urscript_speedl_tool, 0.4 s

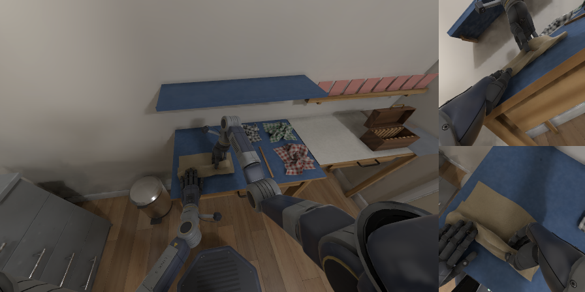R -19 613 406, -12 71 -70, -24 66 71, 6, tips 15 35 124, 21 57 125, 4 56 125, -13 65 122, -28 53 109. L -115 684 304, -7 87 49, 13 50 -86, 30, tips 56 -104 74, 27 -143 97, 4 -153 102, -18 -145 98, -40 -123 85. Base. Head -9 49. Camera 1443, 0 75 66, 100 0 0

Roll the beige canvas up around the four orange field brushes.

speedl(in_tool([0.000, 0.000, 0.000, 0.00, 0.00, 0.00]), a=5) # right
rq_move(241) # right
set_thumb([0.000, 0.000, 0.000]) # right
set_index([0.000, 0.000, 0.000]) # right
set_middle([0.000, 0.000, 0.000]) # right
set_ring([0.000, 0.000, 0.000]) # right
set_little([0.000, 0.000, 0.000]) # right
speedl(in_tool([0.001, -0.006, 0.004, 0.00, 0.00, 0.00]), a=5) # left
rq_move(177) # left
set_thumb([0.000, 0.000, 0.000]) # left
set_index([0.000, 0.000, 0.000]) # left
set_middle([0.000, 0.000, 0.000]) # left
set_ring([0.000, 0.000, 0.000]) # left
set_little([0.000, 0.000, 0.000]) # left
set_base([0.000, 0.000, 0.000])
set_head([0.00, 0.00])
